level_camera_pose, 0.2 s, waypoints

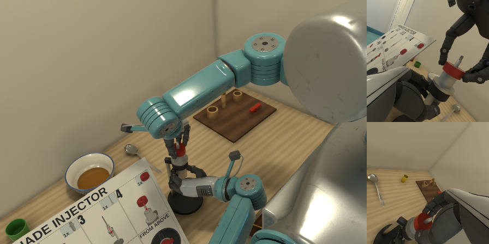R -75 624 628, -2 100 1, 37 0 93, 35, tips 15 21 124, 24 70 125, 6 70 125. L -74 714 621, -42 33 85, 90 1 44, 25, tips 15 -25 125, 24 -65 126, 6 -65 125. Base. Camera 857, -6 65 76, 100 10 0
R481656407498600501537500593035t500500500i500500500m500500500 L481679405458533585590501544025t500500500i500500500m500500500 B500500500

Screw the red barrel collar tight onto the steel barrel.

R481656407498600501536500593037i500502500m500502500 L481679405458533585590501544010t501486497i498510498m500506498
